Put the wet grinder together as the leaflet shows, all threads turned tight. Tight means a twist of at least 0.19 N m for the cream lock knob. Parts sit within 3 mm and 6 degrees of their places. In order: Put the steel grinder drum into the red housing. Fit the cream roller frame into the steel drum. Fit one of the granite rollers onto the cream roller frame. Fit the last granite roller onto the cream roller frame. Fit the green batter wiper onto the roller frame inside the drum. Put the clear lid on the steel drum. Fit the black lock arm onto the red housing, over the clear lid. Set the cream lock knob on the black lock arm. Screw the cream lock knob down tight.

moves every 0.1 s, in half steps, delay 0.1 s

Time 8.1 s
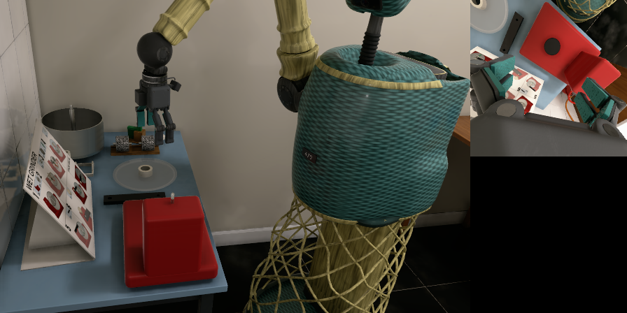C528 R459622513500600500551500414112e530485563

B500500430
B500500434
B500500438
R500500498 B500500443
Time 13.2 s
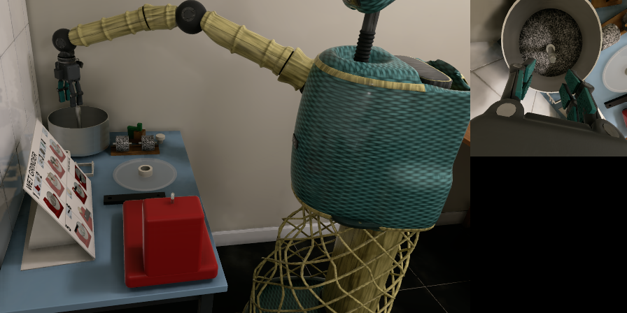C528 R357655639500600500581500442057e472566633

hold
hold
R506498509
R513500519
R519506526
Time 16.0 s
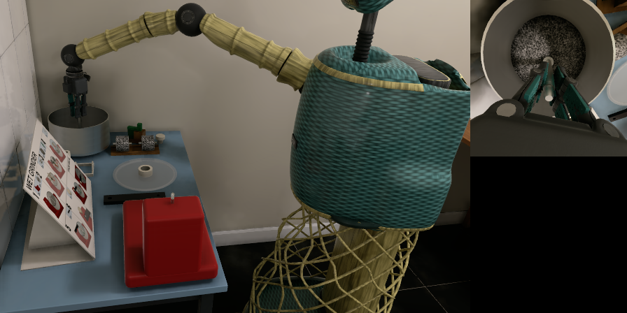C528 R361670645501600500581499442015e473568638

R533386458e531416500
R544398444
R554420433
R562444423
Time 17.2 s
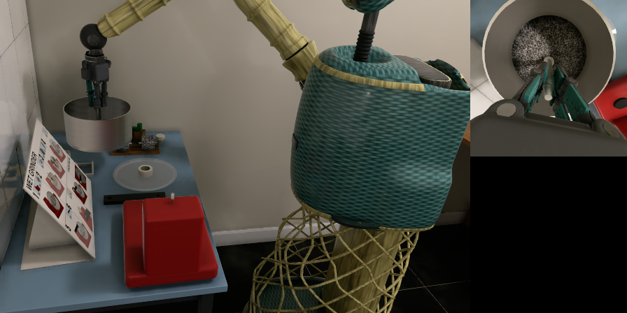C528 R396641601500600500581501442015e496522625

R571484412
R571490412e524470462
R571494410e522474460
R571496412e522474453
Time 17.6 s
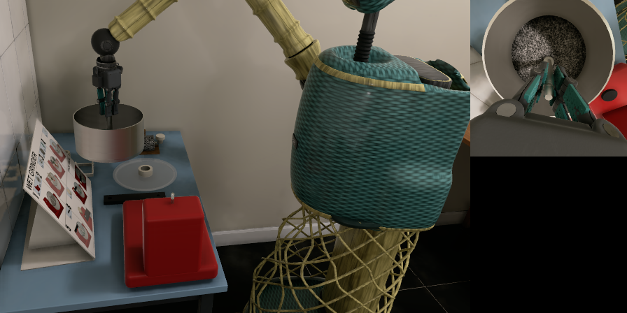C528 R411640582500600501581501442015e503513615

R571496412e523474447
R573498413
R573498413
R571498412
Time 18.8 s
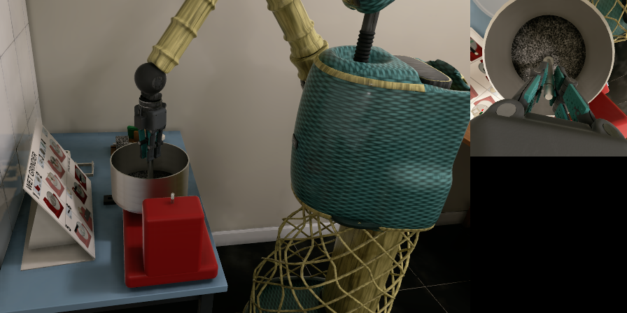C528 R456648526500600500581501442015e519502576

R554498435
R536496454
R519492475
R508488489
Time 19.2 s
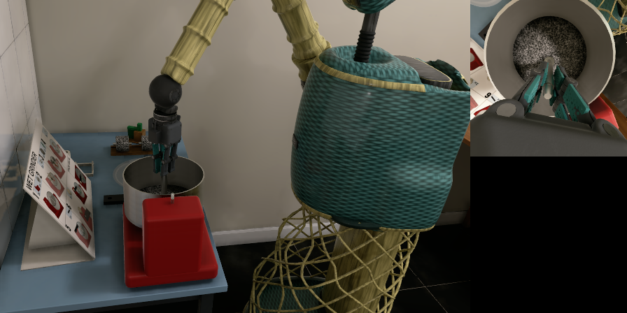C528 R467650512500600500581500442015e524502566

R505486495
hold
hold
hold
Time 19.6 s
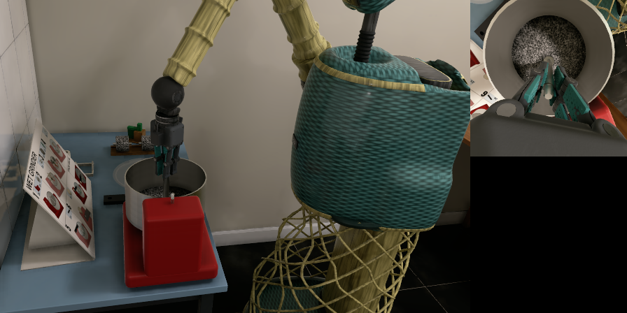C528 R468650510500600500581500442015e524501564

hold
hold
R500492500
R500496500
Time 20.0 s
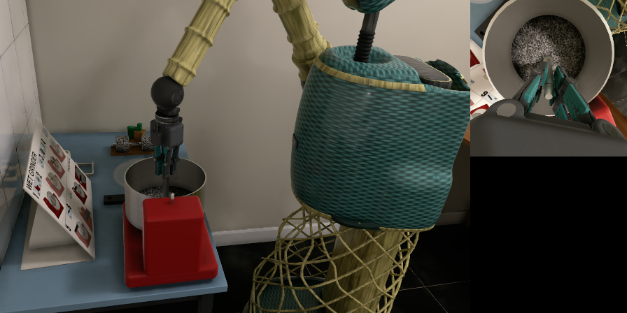C528 R468650510500600500581500442015e524502564

R500502500
R502506500
R502508500
R502506500
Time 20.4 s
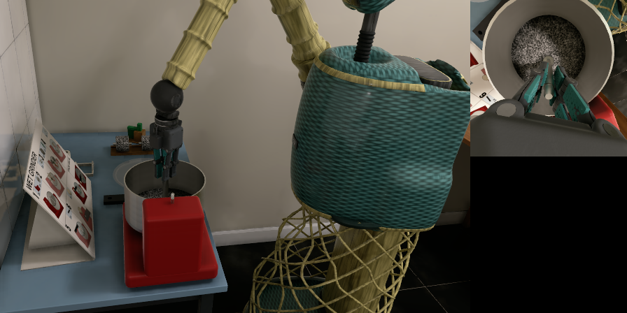C528 R468653510500600500581500442015e523503563

R502500500
R502496500
hold
hold
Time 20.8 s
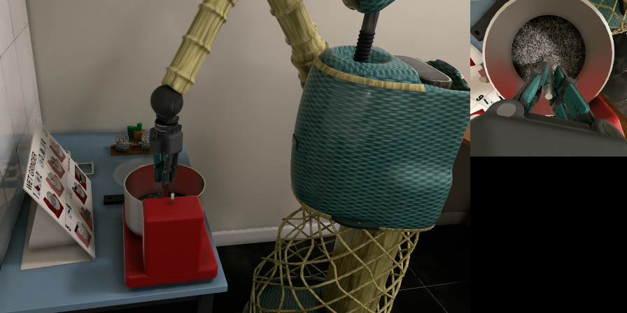C528 R468656510500600500581500442015e521504562

R502500500500500500525
hold
hold
hold
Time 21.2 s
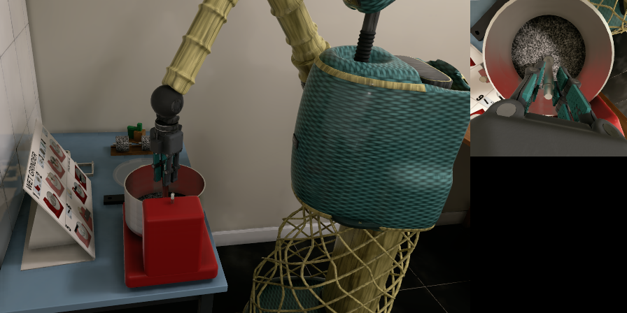C528 R468656510499600500581500442035e521504562

R502498500
R502488500
R500472500
R500456500
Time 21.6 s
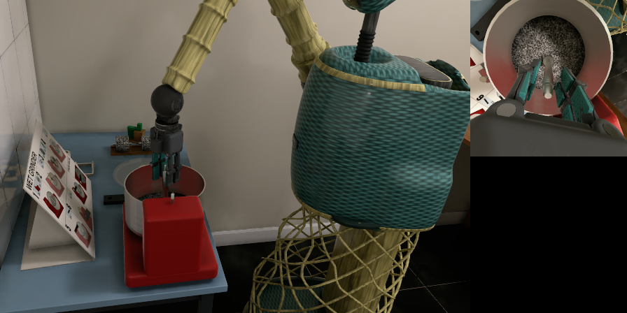C528 R468655510500600500581500442040e522504562

R500442502
R498432502
R488436508500502500500
R471454521500504500500
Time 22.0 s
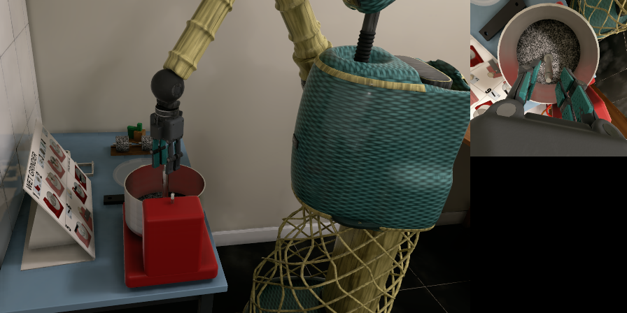C528 R468643510499600500581500442040e527499567

R451478539500506498504
R430502555500506498500
R413518566500508500509
R406528573500510500500
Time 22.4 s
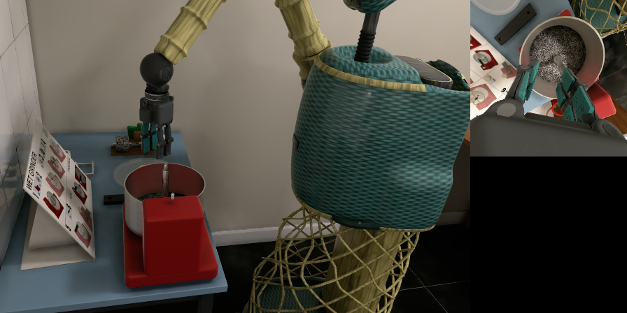C528 R458638518500600500579500439044e525498575

R403530574502510500505
R403534576502510502500
R403534576500510502505
R403534576500508502500
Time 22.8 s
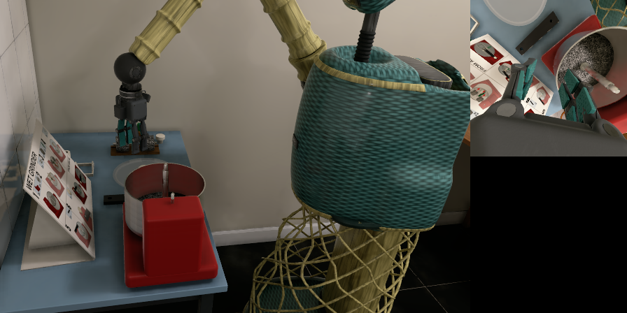C528 R437644534500600500574500433055e512506582

R401532578502508502505
R403532576502510502500
R403534574502510502500
R403534574500510500500
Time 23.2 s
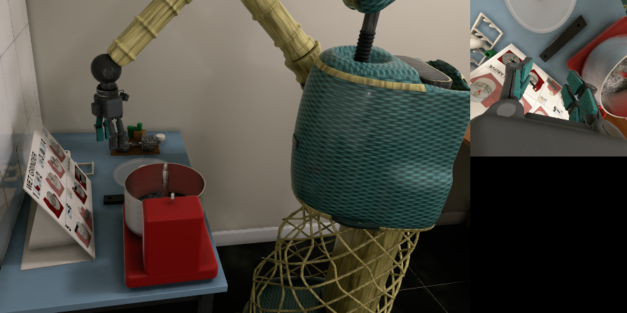C528 R416651551500600500570500428064e499516591

R403534576500510500500
R403534576502510502500
R403532574502510502500
R404532573500510502500
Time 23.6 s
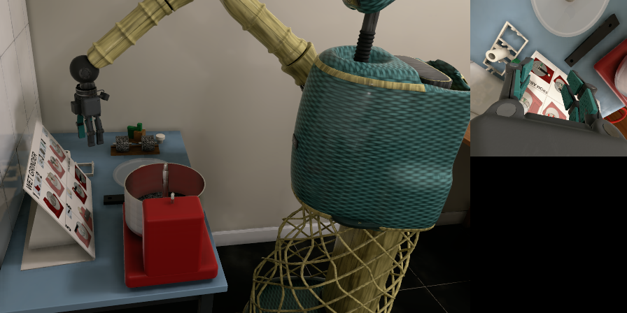C528 R395658568501600500564499423064e486530598

R406542571500508502500
R413556566502508502500
R425564556502508502500
R440566543
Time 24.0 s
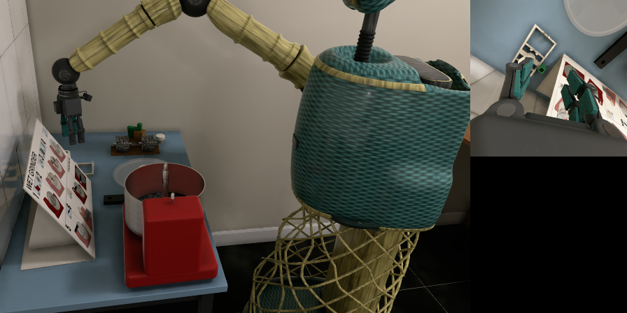C528 R375667583501600500559499419064e475549604

R459556531500504502500
R476540518
R487522505
R494508499
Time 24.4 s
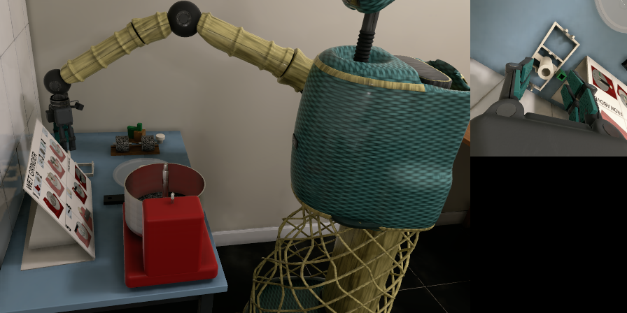C528 R365679591501600500556499417064e469564606

R498502500502500502500
hold
hold
hold
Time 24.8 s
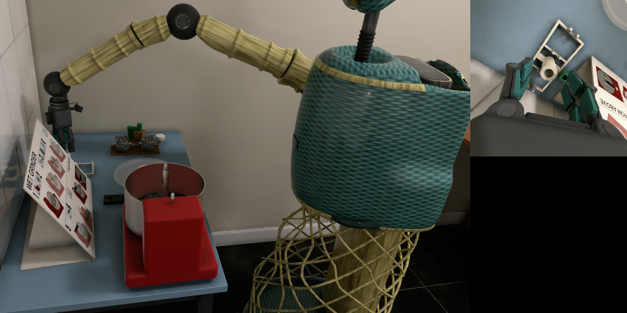C528 R364681592500600500556500417064e468566606

R500508498
R500518498
R500530500
R500538500
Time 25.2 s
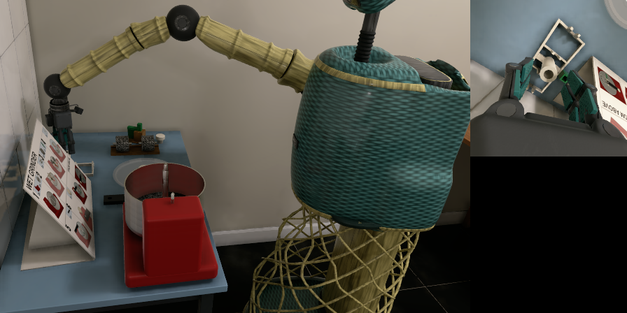C528 R364683591500600500556500417064e468567606

R500534500
R500520500
R500506500
R502502498
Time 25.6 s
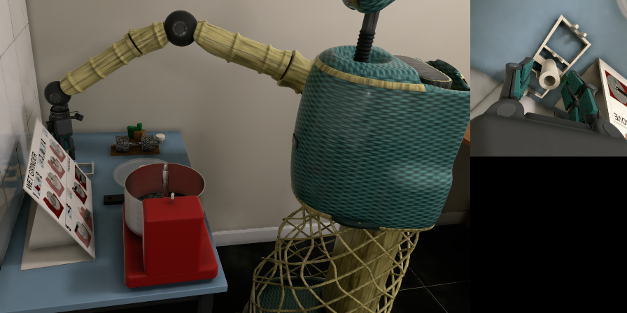C528 R364689591500600500556500417064e466571605

R502500498500500500460
R500500500500500500460
R500500500500500500462
hold
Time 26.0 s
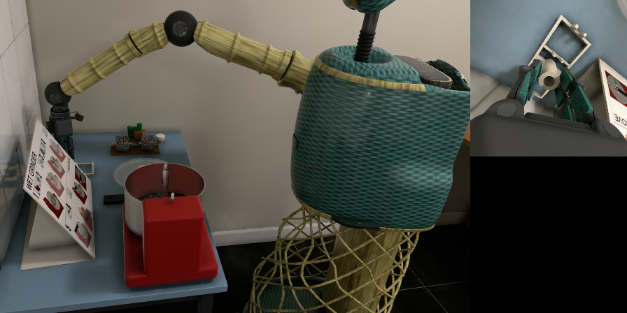C528 R364690591500600500556500417031e466571605

hold
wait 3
R504486501
R508470502
R522446504500496500500
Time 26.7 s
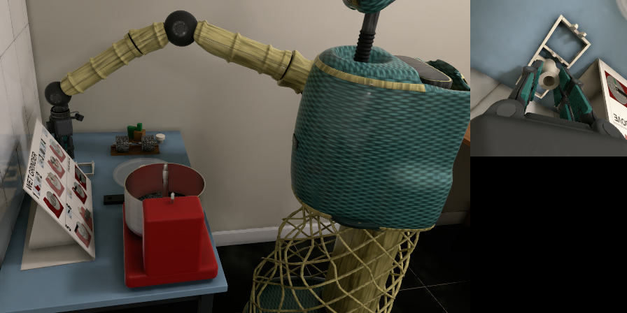C528 R364689591500600500556500417031e467571606

R542426506500490500500
R564412509500484500500
R579408512500482500500
R591410512500478498500e565388544
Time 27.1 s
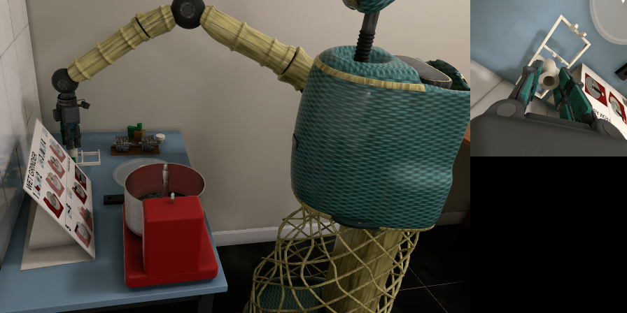C528 R373675593499600500562501421031e473554609

R598414509500476498500
R603424504498474498500
R611434498498470498500
R616446491500466498500
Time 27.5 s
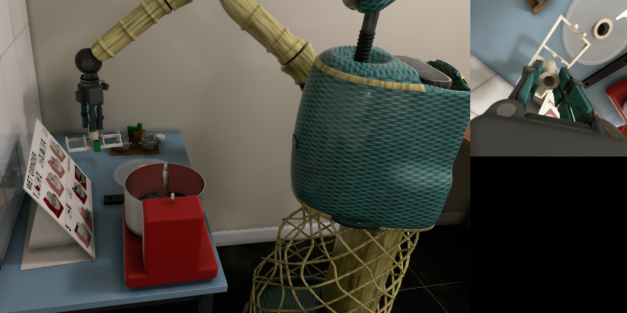C528 R394658595499600500574501433031e488530618

R620452483500464498500
R620454473500464498500
R617454464500462498500
R611452453500460498500
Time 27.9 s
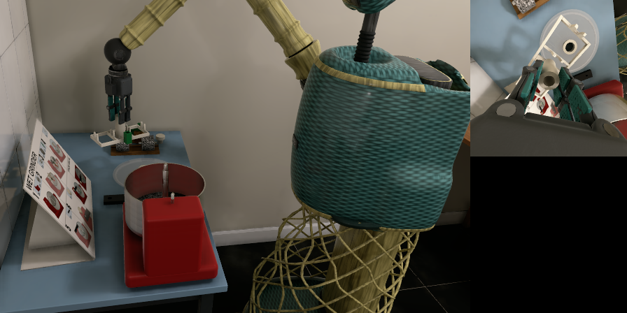C528 R419647592499600500589501455031e505513624

R606452442500460498500
R598452428500458498500
R590452418500458498500
R580454408500460498500
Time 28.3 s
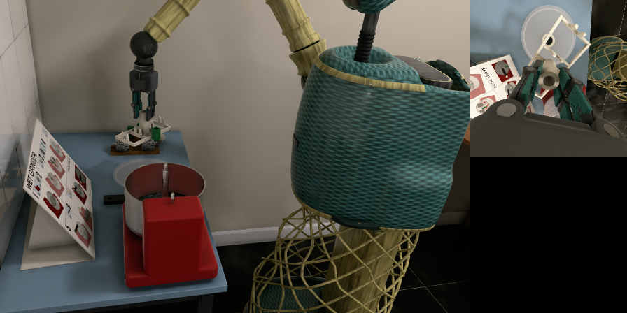C528 R442638580499600500599501483031e520501625

R569454400498460498500
R560456392498460498500
R551458388498462498500e505492475
R542464382498464498500e493498466
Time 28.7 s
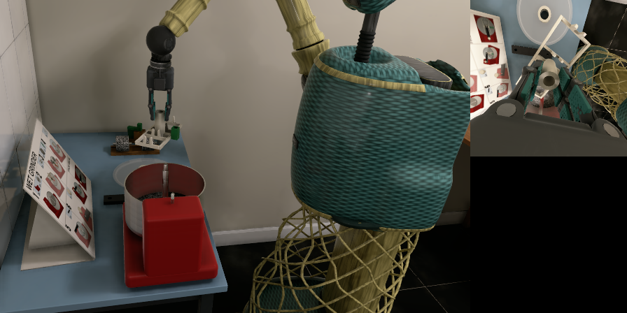C528 R457628559499600501599501513031e528496621

R533470376498466498500e483502454
R526482373500466500500e475508440
R520492371498468500500
R515502383498472500500
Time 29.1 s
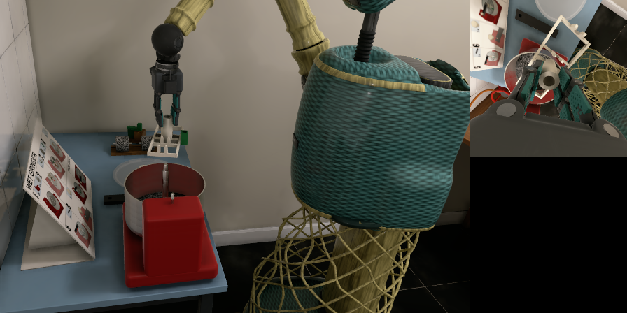C528 R465622534500600501593500538031e526495610

R510506400498478500500
R506506430498484500500
R503502456498490500500
R500500478
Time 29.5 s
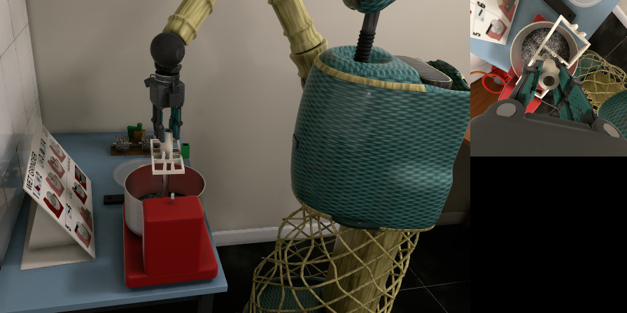C528 R468623513500600501585499553031e520499597

R500500492
hold
R500498498500498500500
hold
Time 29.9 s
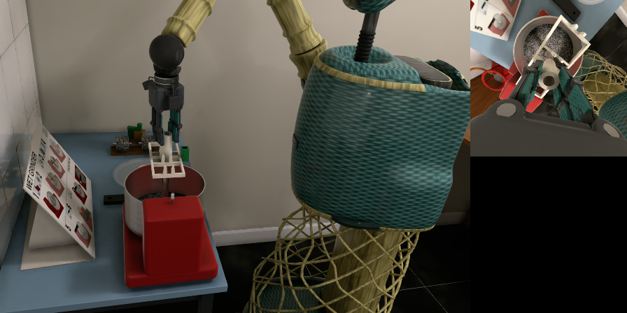C528 R468623510500600501584500555031e519500596

hold
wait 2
R500504500
R502510498502500502500
R502518498
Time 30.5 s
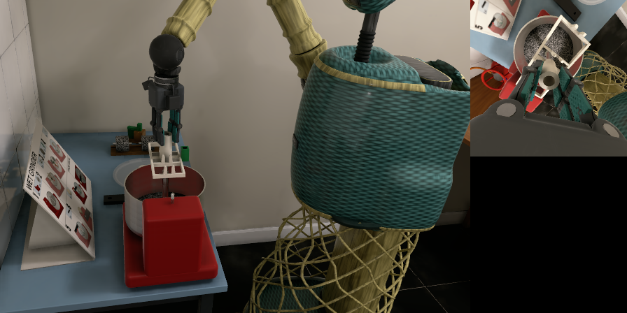C528 R468623510500600501583500555031e518500596

R502526498
R502532500
R500536500
R500542500
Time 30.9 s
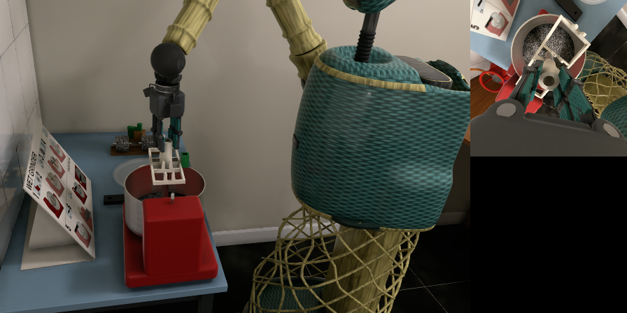C528 R468629510499600501583500555031e517501593

R502550498
R500560498
R500568500
R502572500
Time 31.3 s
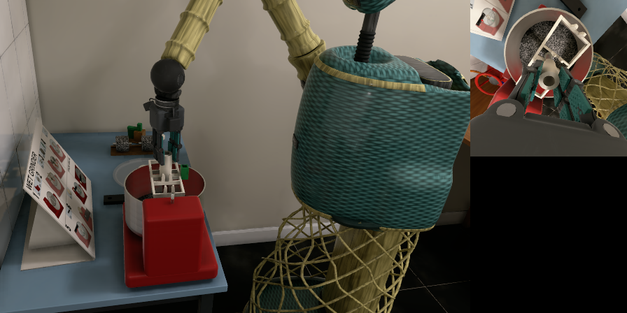C528 R468640510499600501583500556031e513504588

R502572500
R502570500
R500566500
R500554500
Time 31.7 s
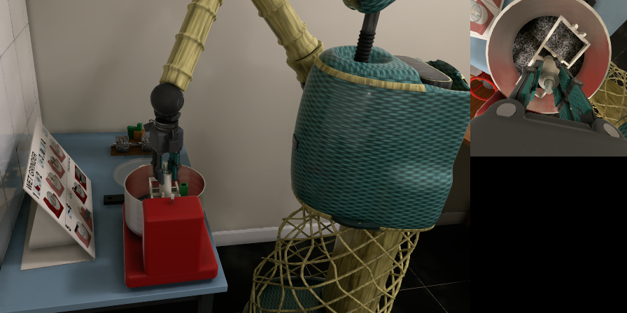C528 R468656510499600501583500556031e507510580

R502540500
R502524500
R500510500
R500502500
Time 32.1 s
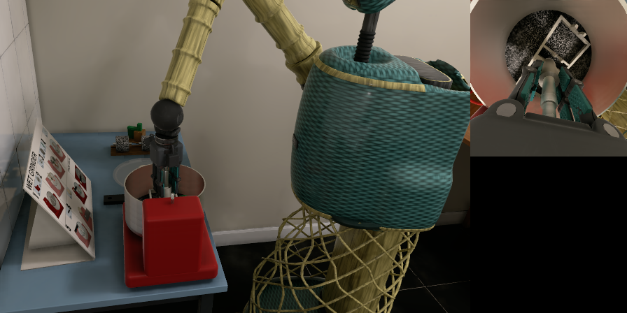C528 R468666510499600501583500555031e503515575

hold
hold
R500504500500500500521
hold
hold
